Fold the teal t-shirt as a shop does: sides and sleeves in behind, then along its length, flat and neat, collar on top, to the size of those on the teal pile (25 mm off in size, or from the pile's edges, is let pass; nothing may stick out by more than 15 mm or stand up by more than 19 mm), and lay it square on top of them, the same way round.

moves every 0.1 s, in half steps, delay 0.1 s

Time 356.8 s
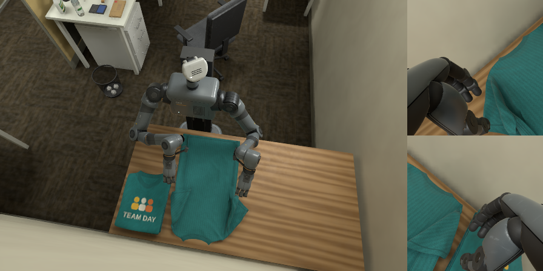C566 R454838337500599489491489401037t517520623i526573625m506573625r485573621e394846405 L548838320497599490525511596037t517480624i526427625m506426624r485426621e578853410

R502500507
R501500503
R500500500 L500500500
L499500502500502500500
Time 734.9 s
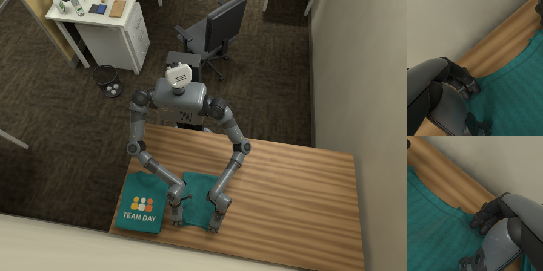C566 R463887287507600503493503400048t517514624i526579625m506578624r485579621e398832377 L512886279494600504527498596048t517486624i526422625m506421624r485421621e555845383

hold
hold
R500508500 Li500499500
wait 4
Rm500502500
hold
hold
hold
Rt500499501
Li500500501
hold
Rt500499500
hold
Rm500502501
Rt500504500i500496500m500497501r500496500 Lt500496500i499506499m500503500r500504500
Rt500505499i500495500m500495500r500494500 Lt500495500i499507499m500505500r500505500
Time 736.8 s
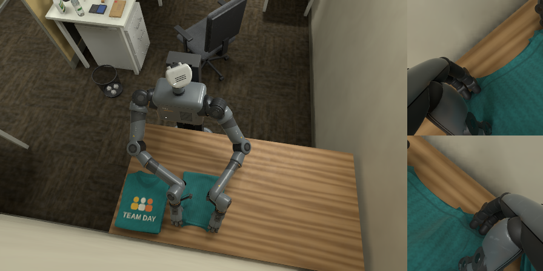C566 R463887287507600503493503400048t517515624i526579625m506579624r485579621e398832376 L512886279494600503527498596048t517485624i526422625m506421624r485421621e555845383

Ri500495500m500495500 L500512500r500505500
Rt500505500i500495500m500495500r501494499 Lt500495500i500505500m500504500r500505500
Ri500495500m500495500r501494499 Li500505500m500504500r500505500
Rt500505500i500495500m500495500r500494500 Lt500495500m500504500r500505500
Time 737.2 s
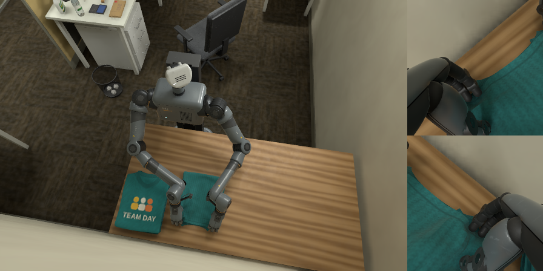C566 R463887287507600503493503400040t516517624i526572625m506574625r485572621e398832377 L512886279494600504527498596040t516483624i526428625m506426624r485427621e555845383

R501510498t500506500i500495500m500495500r500495500 L500510500t500494500i500505500m500504501r500505500
Rt500507500i500495500m500495500r500495500 Li500505500m500504501r500505500
R499508497t501502500i500495500m500495500r500495500 L500512500t501493500i500505500m500505500r500505500
Ri499495500m500495500r500495500 Lt501493500i499506500m500506500r500505500
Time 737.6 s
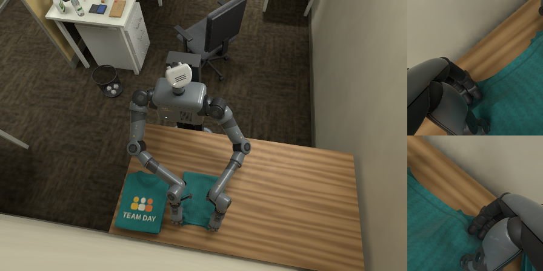C566 R463887287507600503493503400032t516519624i525566625m506568625r486566621e399832376 L511886279494600504527498596033t516481624i525434625m506430625r486433621e555845383

Ri499495500m500495500r500495500 Lt500492500i499506500r500505500
Ri499494500m500495500r500494500 Lt500497499i499506500m500505500r500505500
Ri499494500m500494500r501494500 Li499507500m500506500r500505500
Ri499494500m500494500r501494500 L502510501i499507499r500505500
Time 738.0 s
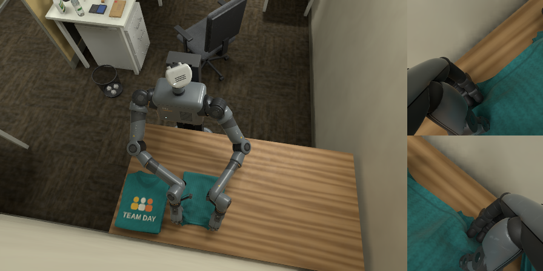C566 R463887287507600503493503400027t517518624i525560625m506563625r486560621e399832376 L511886279494600504527498596026t516480624i525439625m506435625r486439621e555845383

R500510500i499493500m500494500r501494499 Li499508499m500506499r500506500
Ri499493499m500494499r501493499 L502512501i499508499m500506499r501506500
Ri499492498m500494499r501494499 Lm500506500r501506500
R498508499m500494500r500494500 Li499507498m500505500r501506499
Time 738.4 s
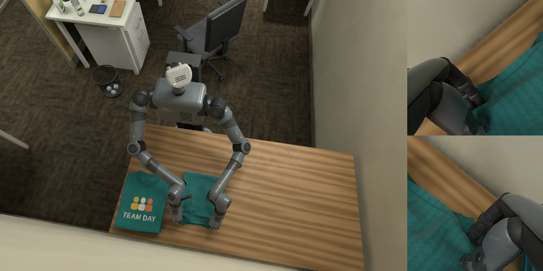C566 R463887287507600503493503400020t517518624i524552625m506556625r487553621e398832376 L511886279494600504527498596021t516480624i524446626m506440625r487445622e555845383

Rm500495500 Lm500506500r501506499
Ri500498500m500495500 Lm500506500
R500510500t500516498i500498500m500497499 Lm500506499
Rt502529493i499490496m500494496 Lt501486498i500505498m500503498
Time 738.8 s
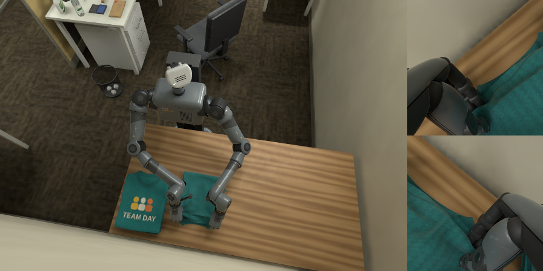C566 R463887287507600503493503400015t517518624i524548624m506551625r487548621e398832376 L511886278494600503527498596017t517481624i524450624m506445626r487451621e555845383

R500508500t503539487i499483492m500491494 Lt502472493i499512495m500506496
Rt503534487i499483491m500489495 Lt504462488i499518492m500509495
R498508499t503532487i499482491 Lt503464487i499517492m500510495
Rt503533486m500488495 Li499518491
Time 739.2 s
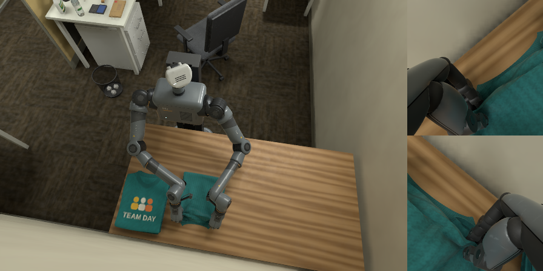C566 R463887287507600503493503400002t518531623i524548624m506550624r487548621e399832377 L511886279494600504527498596006t517473623i524452624m506449623r487451621e555845383

Lt504465486i498520490m500508497
R500510500t503533486i498481490 Lt504464486m500509497
Rt503534486
Lt504463485m500510496
hold
L501510498m500510495
Lt504462485m500510495
L500512500
hold
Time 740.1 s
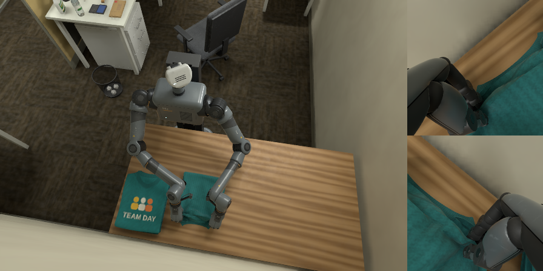C566 R463887287507600502493503400001t518532623i524549624m506549625r487548621e398832377 L511886279494600504527498596004t517472624i524452624m506451624r487451621e555845383

hold
Lm500511495
hold
Lt504462484
L503512499
hold
hold
L500510500
hold
R498508499
hold
R498510499
hold
hold
L501512498
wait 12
R500508500500502500500 L502510501
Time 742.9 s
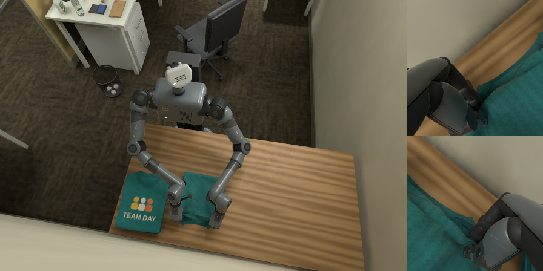C566 R463887287507600502493503400001t518532623i524549624m506549625r487548621e398832377 L511885279494600504527498596004t517472624i524452624m506452625r487452621e555845383

R500504500 L502506501
R500498500498500499500 L502500501
R499492502 L502496501497500501500
R497488501497500501500 L502490501
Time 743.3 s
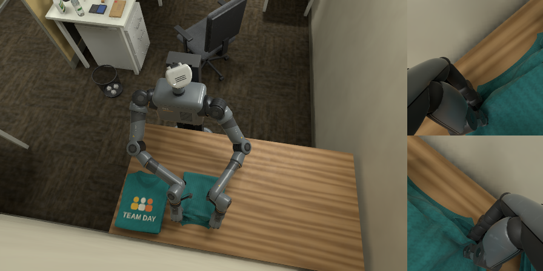C566 R463886287508600501493502400001t518532623i524549624m506549625r487548621e398833377 L512885279494600504527498596004t517472624i524452624m506452625r487452621e555845383

R499484502496500501500 L503486503497500501500
R499482502496500501500 L503484503497500501500t504462484
R499482504496500501500 L501484503497498501500
R499482504 L502484501497498501500
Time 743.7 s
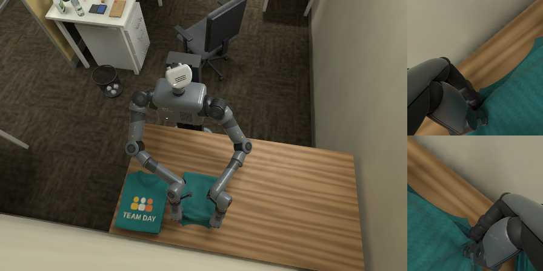C566 R463883288507600499493499400000t518532623i524549624m506549625r487548621e396832377 L512882279493600502527500596004t517472624i524452624m506451625r487452621e557844384

R499486502498502499500 L501484503496500501500
R500488500 L501488503
R501492503497500501500 L500492500
hold
